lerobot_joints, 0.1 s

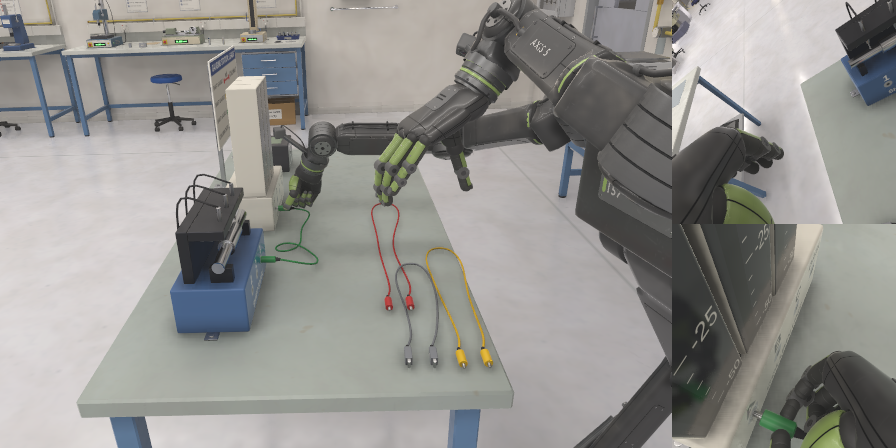R joints 49 58 -37 58 45 -71 106, 564 -613 918, 50 23 -83, -18 -92 -36, 2, tips 19 34 106, 18 57 108, 7 45 62, -10 43 56, -22 42 51. L joints 109 17 -76 108 75 -103 88, 427 -11 1188, 0 0 -100, -100 0 0, 96, tips 15 12 123, 21 -106 124, 4 -106 125, -13 -107 122, -28 -104 102. Torso joints 456. Base. Camera 670 632 1446, -17 -89 -41, -98 20 -3
{"right_j1.pos": 49.2, "right_j2.pos": 58.3, "right_j3.pos": -37.2, "right_j4.pos": 57.8, "right_j5.pos": 45.5, "right_j6.pos": -71.2, "right_j7.pos": 106.4, "right_grip.pos": 2, "right_thumb_x.pos": 18.7, "right_thumb_y.pos": 33.8, "right_thumb_z.pos": 106.2, "right_index_x.pos": 18.4, "right_index_y.pos": 57.4, "right_index_z.pos": 108.1, "right_middle_x.pos": 6.6, "right_middle_y.pos": 44.8, "right_middle_z.pos": 62.2, "right_ring_x.pos": -10.0, "right_ring_y.pos": 43.2, "right_ring_z.pos": 55.9, "right_little_x.pos": -22.0, "right_little_y.pos": 42.1, "right_little_z.pos": 50.6, "left_j1.pos": 108.6, "left_j2.pos": 16.8, "left_j3.pos": -76.3, "left_j4.pos": 108.3, "left_j5.pos": 75.5, "left_j6.pos": -103.0, "left_j7.pos": 87.9, "left_grip.pos": 100, "left_thumb_x.pos": 15.0, "left_thumb_y.pos": 12.0, "left_thumb_z.pos": 123.1, "left_index_x.pos": 21.1, "left_index_y.pos": -105.6, "left_index_z.pos": 124.2, "left_middle_x.pos": 4.0, "left_middle_y.pos": -106.2, "left_middle_z.pos": 125.3, "left_ring_x.pos": -12.6, "left_ring_y.pos": -106.9, "left_ring_z.pos": 121.5, "left_little_x.pos": -28.2, "left_little_y.pos": -104.4, "left_little_z.pos": 102.2, "t1.pos": 456.3, "forward.pos": 0.0, "left.pos": 0.0, "turn_left.pos": 0.0}

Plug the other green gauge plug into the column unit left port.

{"right_j1.pos": 49.7, "right_j2.pos": 57.8, "right_j3.pos": -37.2, "right_j4.pos": 56.9, "right_j5.pos": 45.1, "right_j6.pos": -70.9, "right_j7.pos": 106.1, "right_grip.pos": 0, "right_thumb_x.pos": 19.1, "right_thumb_y.pos": 38.2, "right_thumb_z.pos": 103.8, "right_index_x.pos": 19.4, "right_index_y.pos": 51.4, "right_index_z.pos": 105.0, "right_middle_x.pos": 6.6, "right_middle_y.pos": 44.8, "right_middle_z.pos": 62.6, "right_ring_x.pos": -10.2, "right_ring_y.pos": 43.1, "right_ring_z.pos": 55.7, "right_little_x.pos": -21.3, "right_little_y.pos": 41.2, "right_little_z.pos": 51.3, "left_j1.pos": 108.6, "left_j2.pos": 16.7, "left_j3.pos": -76.3, "left_j4.pos": 108.3, "left_j5.pos": 75.5, "left_j6.pos": -103.0, "left_j7.pos": 87.8, "left_grip.pos": 100, "left_thumb_x.pos": 15.0, "left_thumb_y.pos": 11.9, "left_thumb_z.pos": 123.1, "left_index_x.pos": 21.1, "left_index_y.pos": -105.6, "left_index_z.pos": 124.2, "left_middle_x.pos": 4.0, "left_middle_y.pos": -106.2, "left_middle_z.pos": 125.3, "left_ring_x.pos": -12.6, "left_ring_y.pos": -106.9, "left_ring_z.pos": 121.5, "left_little_x.pos": -28.2, "left_little_y.pos": -104.3, "left_little_z.pos": 102.2, "t1.pos": 456.3, "forward.pos": 0.0, "left.pos": 0.0, "turn_left.pos": 0.0}
